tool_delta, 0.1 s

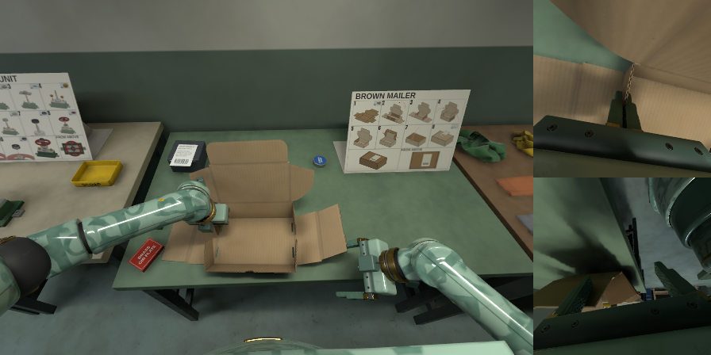R 189 594 193, -62 76 18, -9 15 -98, 104. L -153 627 344, 8 96 26, 100 -8 -3, 2. Base. Camera 672, 0 76 65, 100 0 0

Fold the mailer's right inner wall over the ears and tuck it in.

R474498510515506493500 L499504505513499503498 B500500500
